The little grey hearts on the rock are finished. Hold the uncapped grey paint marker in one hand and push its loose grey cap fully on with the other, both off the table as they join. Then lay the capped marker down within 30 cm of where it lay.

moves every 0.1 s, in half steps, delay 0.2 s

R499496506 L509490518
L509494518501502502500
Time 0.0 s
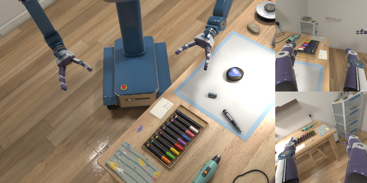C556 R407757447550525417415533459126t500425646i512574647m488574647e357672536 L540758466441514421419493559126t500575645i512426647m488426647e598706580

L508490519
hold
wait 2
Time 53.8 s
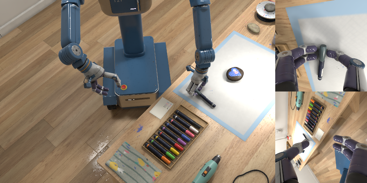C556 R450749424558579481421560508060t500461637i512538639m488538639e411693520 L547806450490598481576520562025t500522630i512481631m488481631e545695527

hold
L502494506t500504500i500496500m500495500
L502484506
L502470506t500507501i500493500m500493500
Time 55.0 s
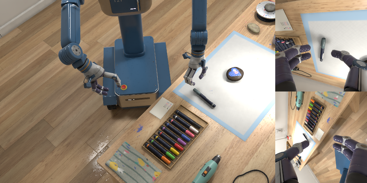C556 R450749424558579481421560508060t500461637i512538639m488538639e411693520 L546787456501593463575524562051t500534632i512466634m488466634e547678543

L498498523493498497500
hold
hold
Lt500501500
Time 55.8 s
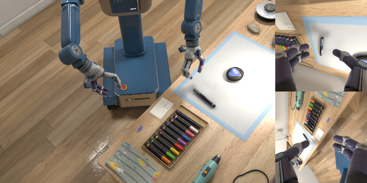C556 R450749424558579481421560508060t500461637i512538639m488538639e411693520 L544783462507588453575526561060t500539637i512462639m488462639e547673551

hold
hold
hold
hold
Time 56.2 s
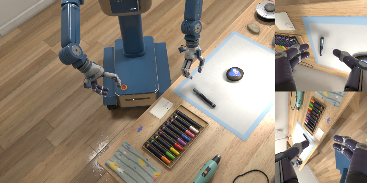C556 R450749424558579481421560508060t500461637i512538639m488538639e411693520 L544783462507588454575526561060t500539637i512462639m488462639e547673551

hold
hold
hold
hold
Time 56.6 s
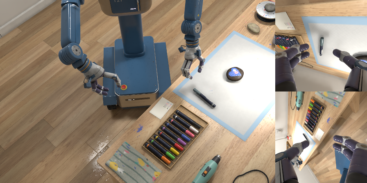C556 R450749424558579481421560508060t500461637i512538639m488538639e411693520 L544783462507588454575526561060t500539637i512462639m488462639e547673551

done
